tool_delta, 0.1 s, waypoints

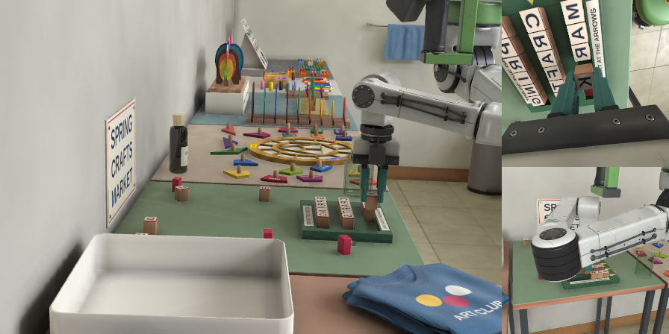R 271 435 1570, 0 100 0, 100 0 -4, 24. Base. Camera 508, 1 24 97, 100 -3 0

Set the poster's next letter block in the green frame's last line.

R500500508500500500476 B500500500
